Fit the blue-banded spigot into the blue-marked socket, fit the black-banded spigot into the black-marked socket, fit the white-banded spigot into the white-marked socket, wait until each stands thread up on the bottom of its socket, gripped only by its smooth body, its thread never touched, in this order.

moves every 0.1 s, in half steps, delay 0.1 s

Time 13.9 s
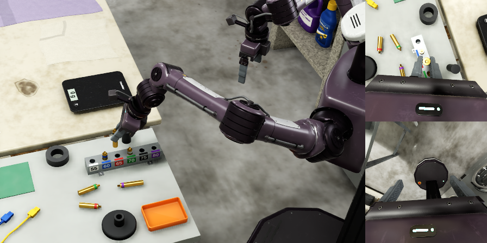C545 R566800613500600500549500587110e630735655 L464836570451587503507500600015e549760515

L589504529
L568522525
L541540515
L519542506
L508534502
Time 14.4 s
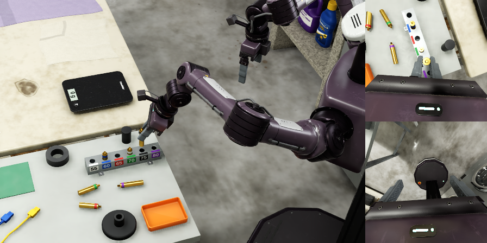C545 R566800613500600500549500587110e630735655 L485842577452588503507500600015e551759512

L504516501
L504502501
hold
hold
L502500501
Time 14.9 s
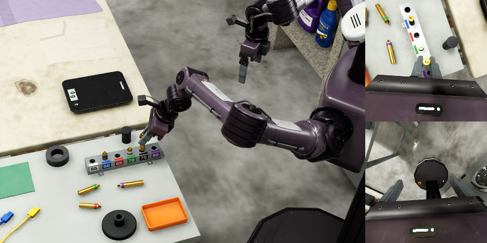C545 R566800613500600500549500587110e630735655 L485845577452588503507500600015e550761512

L501502502
L502504501
L502506501
L504512501
L504518501
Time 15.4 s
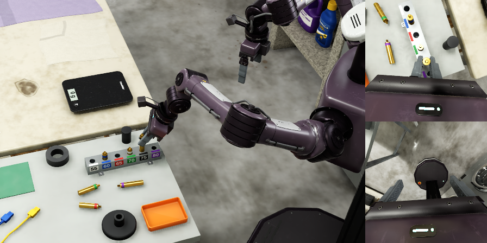C545 R566800613500600500549500587110e630735655 L484847577452588503507500600015e550761512

L504524501
L504524501
L504518501
L504512501
hold
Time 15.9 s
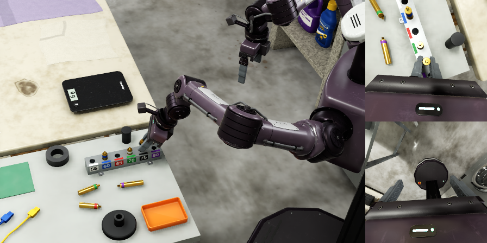C545 R566801613500600500549500587110e630735655 L484853577452588503507500600015e548763513

hold
hold
L504498501500500500515
hold
hold
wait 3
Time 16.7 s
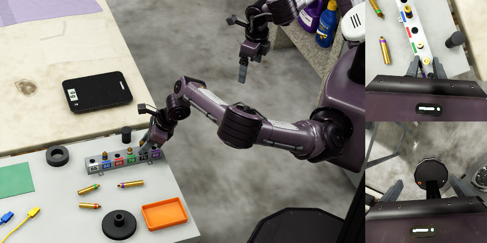C545 R566800613500600500549500587110e630735655 L485854577452588503507500600030e548764513

L502488501
L502472501
L502452501
L502436499e511488491
L491438495e509490492
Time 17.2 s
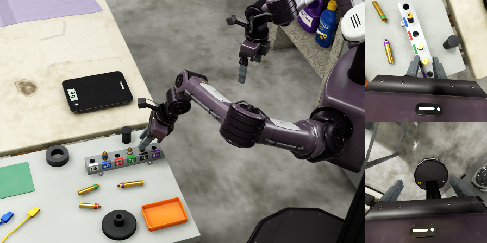C545 R566801613500600500549500587110e630735655 L485849577452588503507500600030e549762513

L470458489
L460486486500500500500
L462514486
L474528490
L489526496
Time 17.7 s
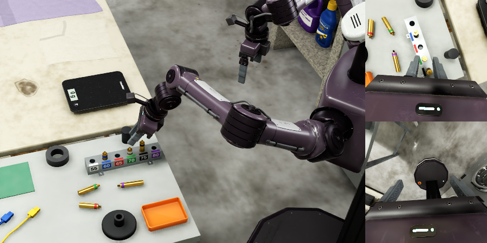C545 R566801613500600500549500587110e630735655 L476842574452588503507500600030e550761512

L500518500
L504506501
hold
hold
hold
L502514501
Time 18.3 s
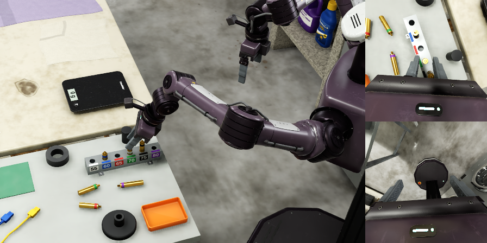C545 R566800613500600500549500587110e630735655 L475846573452588503507500600030e549763512

L502530499
L502534499
L502526501
L504516501
L504508501
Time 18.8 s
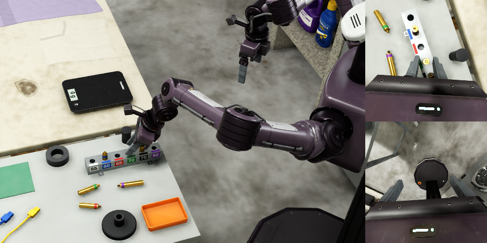C545 R566801613500600500549500587110e630735655 L475853573452588503507500600030e547765513

hold
hold
L502498501500500500470
hold
hold
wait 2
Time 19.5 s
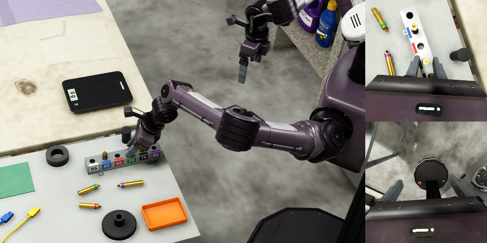C545 R566800613500600500549500587110e630735655 L475854573452588503507500600030e547766513

hold
hold
hold
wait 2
L504484501
L504468501
